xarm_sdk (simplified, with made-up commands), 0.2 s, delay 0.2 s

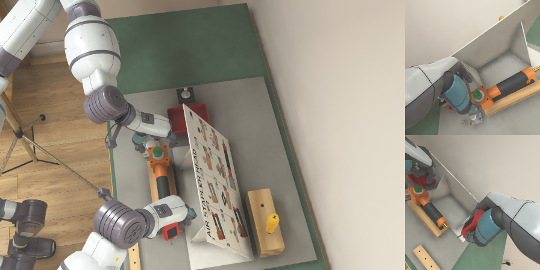R 732 -127 271, 0 1 -100, 84 54 1, 35, tips 22 29 153, 30 85 154, 6 85 154. L 673 144 191, 2 0 -100, -98 -22 -2, 45, tips 21 -13 153, 21 -103 154, 9 -54 93. Base. Camera 816 -545 1465, -1 50 -87, 100 4 2
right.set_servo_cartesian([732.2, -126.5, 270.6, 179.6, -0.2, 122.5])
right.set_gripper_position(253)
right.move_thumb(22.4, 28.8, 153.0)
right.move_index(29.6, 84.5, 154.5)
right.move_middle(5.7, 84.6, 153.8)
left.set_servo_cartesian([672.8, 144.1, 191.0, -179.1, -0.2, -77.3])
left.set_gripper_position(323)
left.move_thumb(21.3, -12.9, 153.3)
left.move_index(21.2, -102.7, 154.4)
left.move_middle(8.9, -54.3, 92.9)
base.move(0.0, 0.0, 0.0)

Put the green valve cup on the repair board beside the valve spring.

right.set_servo_cartesian([731.5, -126.7, 272.0, 179.6, -0.2, 122.5])
right.set_gripper_position(149)
right.move_thumb(24.4, 65.8, 141.0)
right.move_index(29.0, 59.2, 146.3)
right.move_middle(6.3, 70.9, 148.8)
left.set_servo_cartesian([671.0, 144.6, 176.1, -179.4, -0.5, -77.3])
left.set_gripper_position(279)
left.move_thumb(21.3, -17.9, 153.3)
left.move_index(21.2, -96.7, 154.4)
left.move_middle(8.9, -54.1, 92.2)
